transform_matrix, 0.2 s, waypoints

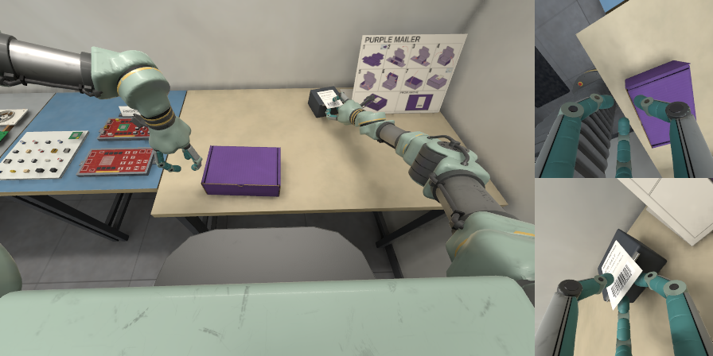R 802 -308 74, 89 23 -39, -38 -10 -92, 34, tips 0 -25 147, 21 12 146, -22 12 146. L 432 212 188, 0 0 -100, 100 7 0, 34, tips 0 25 147, 21 -13 146, -22 -13 147. Base. Head -2 57. Camera 97 -2 631, 53 -2 -85, -3 -100 0
right matrix: 0.247 -0.381 0.891 0.802 -0.969 -0.095 0.228 -0.308 -0.002 -0.920 -0.392 0.074; gripper: 0.034; thumb: 0.000 -0.025 0.147; index: 0.021 0.012 0.146; middle: -0.022 0.012 0.146
left matrix: -0.069 0.998 0.000 0.432 0.998 0.069 0.000 0.212 0.000 0.000 -1.000 0.188; gripper: 0.034; thumb: 0.000 0.025 0.147; index: 0.021 -0.013 0.146; middle: -0.022 -0.013 0.147
base: 0.000 0.000 0.000
head: -0.028 1.002

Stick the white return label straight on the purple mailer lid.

right matrix: 0.238 -0.380 0.894 0.801 -0.971 -0.094 0.218 -0.307 0.001 -0.920 -0.392 0.075; middle: -0.022 0.012 0.147
left matrix: -0.069 0.998 0.000 0.431 0.998 0.069 0.000 0.212 0.000 0.000 -1.000 0.188; thumb: 0.000 0.025 0.146; index: 0.022 -0.013 0.146; middle: -0.022 -0.013 0.146
base: 0.000 0.000 -0.001
